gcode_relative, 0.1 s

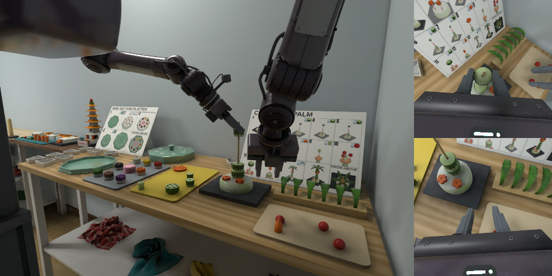R 330 -401 902, 56 13 -82, 23 -97 0, 36. L 459 -286 996, 36 -61 -70, -87 -50 0, 35. Base. Camera -249 -471 1095, 91 38 -18, 39 -92 0

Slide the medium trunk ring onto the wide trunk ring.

T2 G91 G1 X0.0 Y0.0 Z-19.5 A0.0 B0.0 C0.0 S32.3
